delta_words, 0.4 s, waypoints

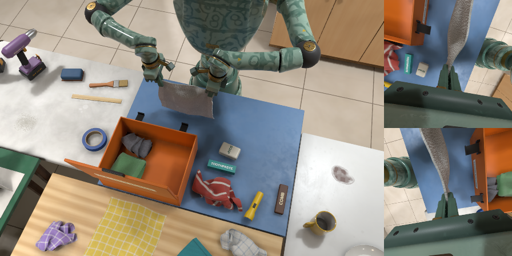R -149 1122 819, 17 99 -4, -25 1 -97, 3. L 53 1120 764, -14 99 4, 25 0 97, 3. Base. Camera 1368, -2 88 48, 100 2 0

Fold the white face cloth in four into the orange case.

R right 8 down 3 away 35 tipaway 1 tipright 1 close 3 L right 8 down 2 away 35 tipaway 1 close 3 B500500500
